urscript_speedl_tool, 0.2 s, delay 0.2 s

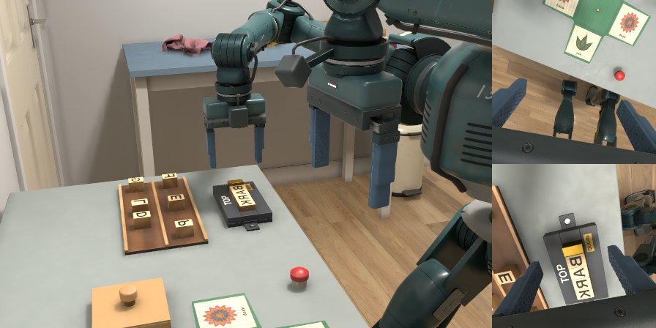R -28 418 1024, 0 100 0, 97 0 24, 80. L 109 263 588, 0 100 0, -40 0 92, 110. Base. Camera 502, -1 39 92, 100 2 0

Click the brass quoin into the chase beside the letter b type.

speedl(in_tool([0.001, 0.024, -0.057, 0.00, 0.00, 0.00]), a=5) # right
rq_move(50) # right
speedl(in_tool([0.000, 0.000, 0.000, 0.00, 0.00, 0.00]), a=5) # left
rq_move(0) # left
set_base([0.000, 0.000, 0.00])
